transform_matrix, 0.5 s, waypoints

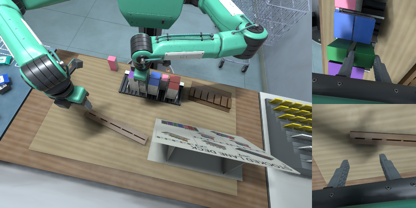R 671 -240 198, -1 1 -100, 17 99 1, 63. L 510 -11 153, -9 1 -100, 98 -17 -9, 38. Base. Camera 876 19 728, -39 5 -92, -3 100 7
right matrix: -0.986 0.167 -0.006 0.671 0.166 0.986 0.006 -0.240 0.007 0.005 -1.000 0.198; gripper: 0.063
left matrix: 0.168 0.982 -0.090 0.510 0.986 -0.168 0.011 -0.011 -0.004 -0.091 -0.996 0.153; gripper: 0.038
base: 0.000 0.000 0.000

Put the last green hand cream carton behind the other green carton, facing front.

right matrix: -0.986 0.168 -0.002 0.671 0.168 0.986 -0.005 -0.241 0.001 -0.006 -1.000 0.197
left matrix: 0.169 0.981 -0.091 0.509 0.986 -0.168 0.012 -0.011 -0.004 -0.092 -0.996 0.161; gripper: 0.053
base: 0.000 0.000 0.001
